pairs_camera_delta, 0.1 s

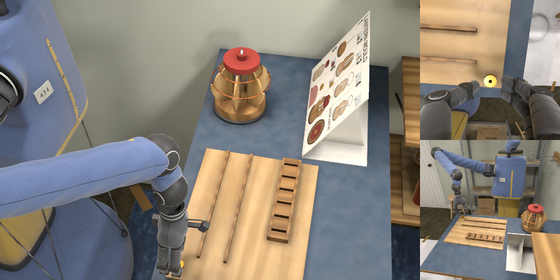R -84 291 1530, 1 70 72, -22 70 -68, 43, tips 0 -33 177, 15 32 178, -15 32 178. Base. Camera 1353, -1 -70 -71

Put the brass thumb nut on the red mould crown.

position x=+4 y=+2 z=+1 grip=-1 thumb thumb_x=+0 thumb_y=+0 thumb_z=+0 index index_x=+0 index_y=+0 index_z=+0 middle middle_x=+0 middle_y=+0 middle_z=+0 | base forward=+0 left=+0 turn_left=+0.0
